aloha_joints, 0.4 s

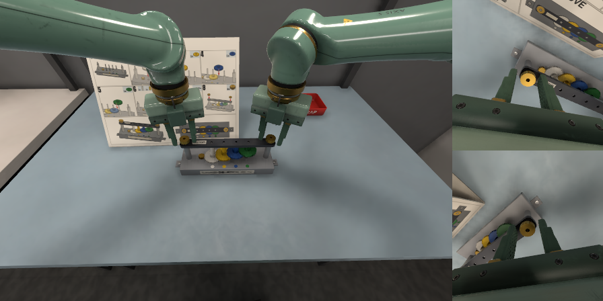R joints 131 38 -111 108 -102 95 -110, 507 -167 108, 0 0 -100, -55 -83 0, 37. L joints 136 14 -120 92 144 -83 96, 534 52 108, 0 0 -100, 12 -99 0, 37. Torso joints 185. Base. Head -8 49. Camera 215 -11 414, 65 -9 -75, -14 -99 0
[2.366, 0.237, -2.091, 1.600, 2.511, -1.446, 1.667, 0.33, 2.281, 0.664, -1.941, 1.889, -1.776, 1.656, -1.922, 0.34, 0.185, 0.000, 0.000, 0.000, -0.139, 0.854]

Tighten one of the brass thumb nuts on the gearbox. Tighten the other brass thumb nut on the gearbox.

[2.361, 0.238, -2.087, 1.596, 2.514, -1.453, 2.266, 0.33, 2.303, 0.657, -1.971, 1.886, -1.749, 1.629, -2.521, 0.34, 0.186, 0.000, 0.000, 0.000, -0.138, 0.854]
